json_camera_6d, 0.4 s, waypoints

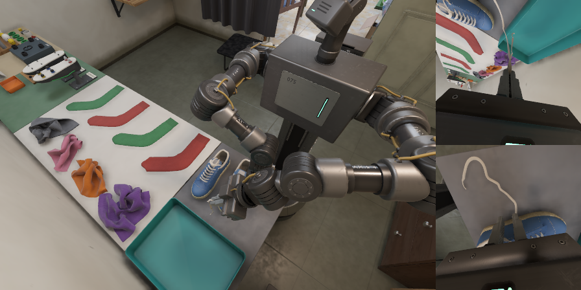R 163 182 878, 6 57 82, -52 72 -46, 18. L -8 171 612, -60 34 72, -20 81 -55, 1. Base. Camera 920, -4 -56 -83
{"right": {"position": [0.163, 0.182, 0.878], "rotation": [0.853, 0.401, -0.334, -0.519, 0.720, -0.461], "gripper": 0.018}, "left": {"position": [-0.008, 0.171, 0.612], "rotation": [0.776, 0.474, 0.417, -0.200, 0.811, -0.550], "gripper": 0.001}, "base": [0.000, 0.000, 0.000]}

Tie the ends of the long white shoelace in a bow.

{"right": {"position": [0.166, 0.191, 0.888], "rotation": [0.852, 0.405, -0.331, -0.521, 0.718, -0.462], "gripper": 0.018}, "left": {"position": [-0.009, 0.170, 0.612], "rotation": [0.776, 0.474, 0.417, -0.200, 0.811, -0.550], "gripper": 0.000}, "base": [0.000, 0.000, 0.001]}
